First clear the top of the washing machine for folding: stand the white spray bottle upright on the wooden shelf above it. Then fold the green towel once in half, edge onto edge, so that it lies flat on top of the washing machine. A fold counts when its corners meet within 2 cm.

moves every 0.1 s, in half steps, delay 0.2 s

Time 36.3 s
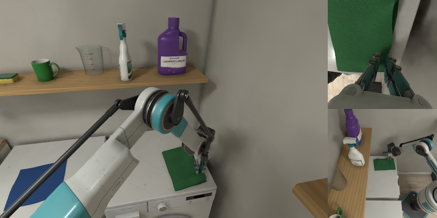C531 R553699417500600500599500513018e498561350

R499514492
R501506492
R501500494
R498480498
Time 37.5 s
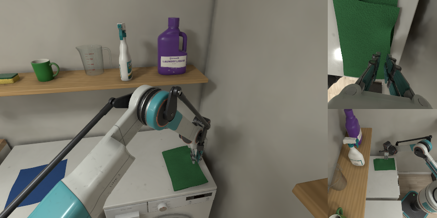C531 R549691431499600500599501513018e493561354

R486530545
R492532529
R495530524
R495526520
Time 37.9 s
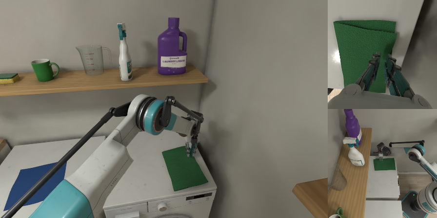C531 R544696446500600500599500513018e490573361

R498522518
R498516514
R498510512
R499504508
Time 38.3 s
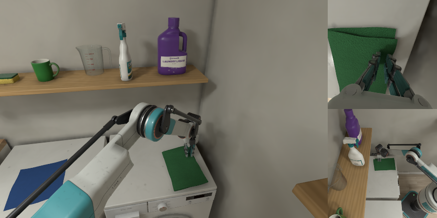C531 R543703452500600500599500513018e490581364

R499500506
R498482502
R497458494
R497440479
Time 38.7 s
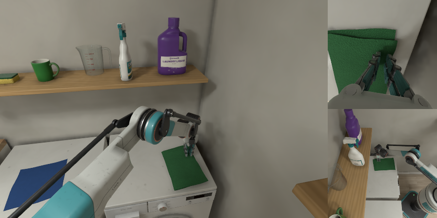C531 R543704454500600500599500513018e489584365

R497432465500500500523
R495430445
R492432424500500500540
R490438410500500500540
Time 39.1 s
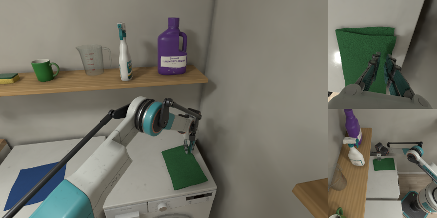C531 R542693450500600500599500513018e488572362

R489444404500500500540
R491448402500500500540
R493452406498500500540
R492460424498500500538
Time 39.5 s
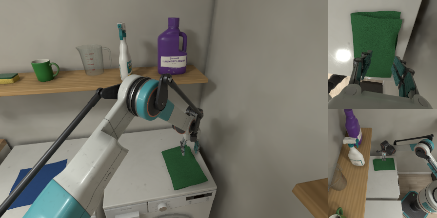C531 R540680432500600501599500513071e487550352

R493470445
R496484471
R499494490
hold
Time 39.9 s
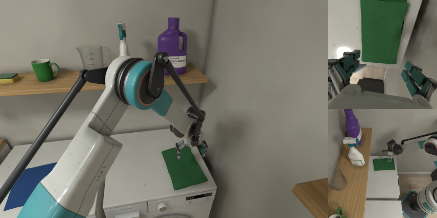C531 R538671415501600501599499513120e484536342

hold
R508520517500496500478
R515546538500494500460
R522566558500490500460
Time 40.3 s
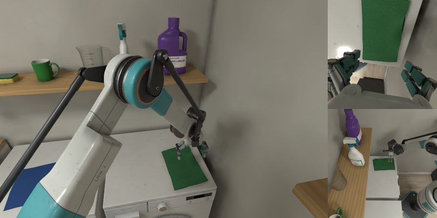C531 R538671414500600500599500513120e484536341

R526574564500488500460
R522572562500488500460
R517566555500490500464
R510556542
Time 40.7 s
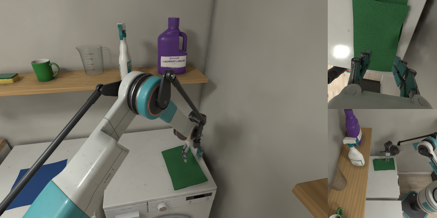C531 R544687427500600500598500521063e491556353

R504548529502498498500
R497542522
R493536521
R493520525
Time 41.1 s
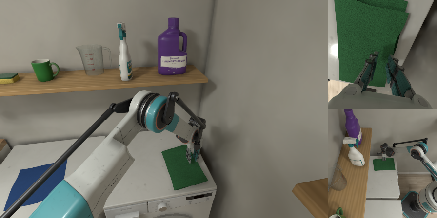C531 R546698436500600500597500525030e492567358

R490504529
R488498531
R487500533
R488500531
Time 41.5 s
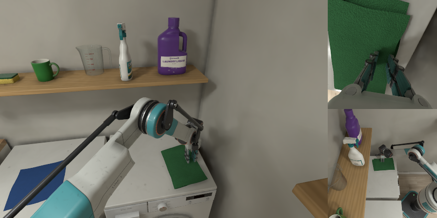C531 R544703441500600500597500525030e491574361

R488498531
R488498531
R490500531
R490498531
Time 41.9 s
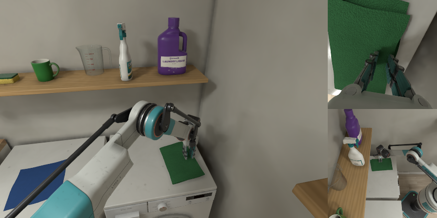C531 R542703449500600500597500525030e489580364

R488498531
R488498531
R488492529
R491472519
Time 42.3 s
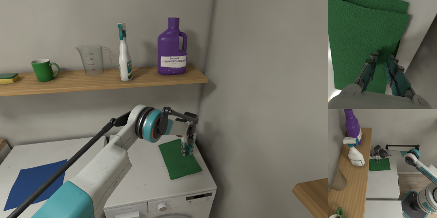C531 R540703456500600500597500525030e488584366

R495450505502500500516
R496436481502502500500
R498436457500506500540
R498440429500508500540
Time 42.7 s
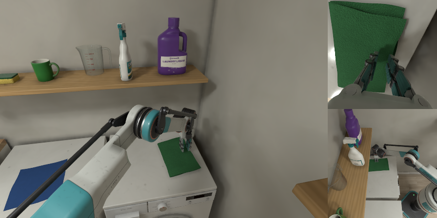C531 R538698460500600500597500525030e486582366

R498442411500510502540
R497444403500510502531
R497448407500510500537
R498456423500508500500
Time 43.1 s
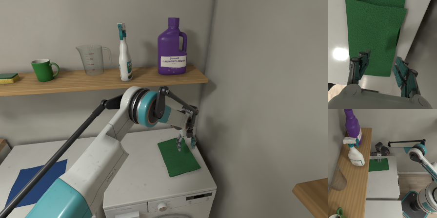C531 R537684444500600501598500518094e485556357

R498468443498506502500
R500484470
hold
hold
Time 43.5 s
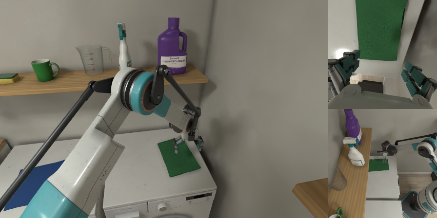C531 R536676429500600501599500513120e484545350

R498496500
hold
hold
hold
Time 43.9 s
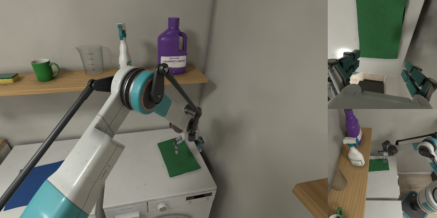C531 R537676429500600500599500513120e484545350

R499496496
hold
hold
hold
R500502498
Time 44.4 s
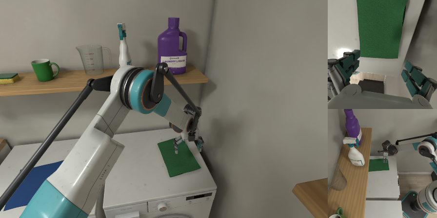C531 R536675429500600500599500513120e484545350

R500512498e502520502
R500528498e502536502
R500542498e501546504
R500540498e503544505
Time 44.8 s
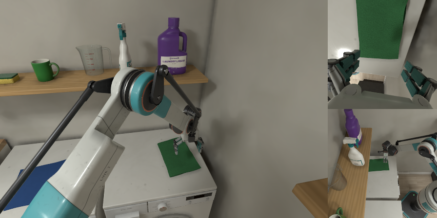C531 R536679429500600500599500513120e485549350

R500534498e502540502
R498530498e500538502
R498532498e500540502
R498532498e500540502
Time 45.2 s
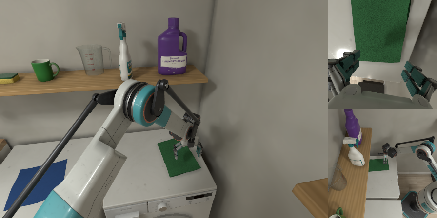C531 R537688429500600500599500513120e485557350

R500532498e500540502
R500530498e500538502
R500528498e500538500
R498526498e498538500
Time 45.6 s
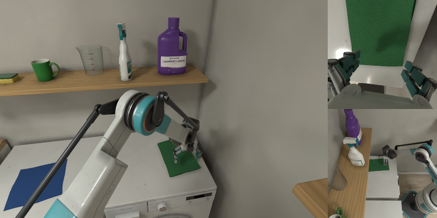C531 R536695429500600500599500513120e485563350

R498520498e498532498
Re498518500
hold
hold
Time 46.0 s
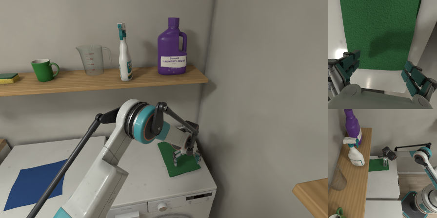C531 R536701429500600500599500513120e484570350

hold
hold
R503494510502510498500
R503492523504522499494
R502490531504530499500
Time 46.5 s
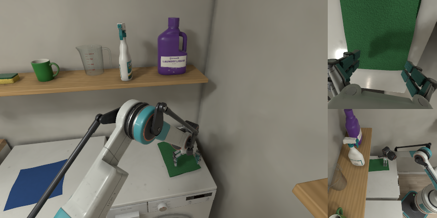C531 R536700429500600500599500513120e484570350

R503490535504534499491
R505488539505534497500
R505488539505534497496
R503488537504536499500
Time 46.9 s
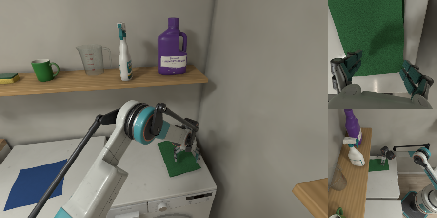C531 R537699435501600502600499492111e484572351

R505490537506536499497
R505490537506534497500
R505490537505534497497
R505492537505534497500
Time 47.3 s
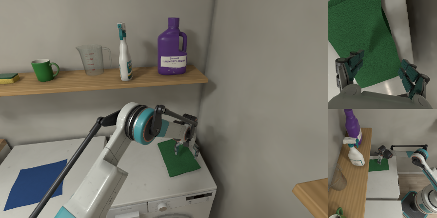C531 R538697444504600505594498465104e483575354

R505494537506536497496
R505494537506536499500
R505496537504534499497
R505496537505534497500
